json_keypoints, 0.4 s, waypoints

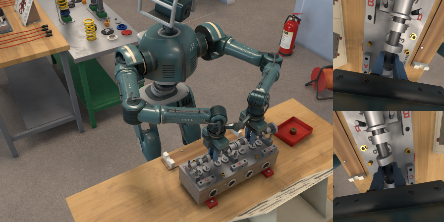R 520 -91 171, -1 -1 -100, 100 0 -1, 20. L 521 96 171, -1 1 -100, -100 1 1, 20. Base. Camera 1218 -687 1162, -67 37 -64, 50 87 -2
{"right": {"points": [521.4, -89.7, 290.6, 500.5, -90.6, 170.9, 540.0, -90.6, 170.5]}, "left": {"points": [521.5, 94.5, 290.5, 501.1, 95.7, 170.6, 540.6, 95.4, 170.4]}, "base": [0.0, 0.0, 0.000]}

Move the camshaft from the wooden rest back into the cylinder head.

{"right": {"points": [519.7, -88.8, 284.0, 509.0, -89.1, 164.0, 529.1, -89.1, 163.9]}, "left": {"points": [519.8, 93.5, 285.6, 509.5, 94.0, 165.6, 529.8, 93.9, 165.6]}}
